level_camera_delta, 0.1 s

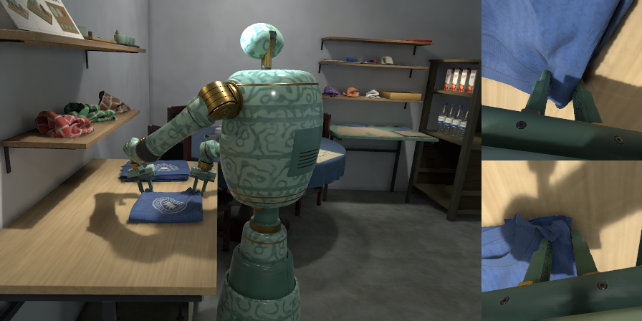R -165 579 1553, -23 97 -3, 97 23 10, 27. L -382 580 1523, 25 97 3, -96 25 -11, 29. Base. Camera 1397, 1 26 97, 100 -5 0

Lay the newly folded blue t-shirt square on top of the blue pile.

R498501500500500503496 L503501500501500495494 B500500500
